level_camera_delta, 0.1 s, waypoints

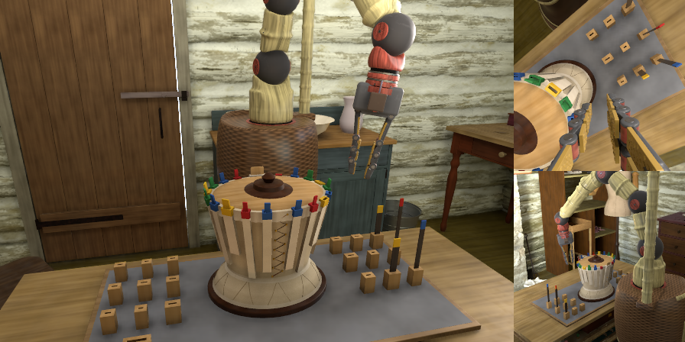R 232 238 747, -15 99 -2, 94 13 -32, 22. Base. Camera 551, 0 32 95, 100 0 0

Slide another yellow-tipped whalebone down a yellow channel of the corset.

R510509498499511498500 B500500500
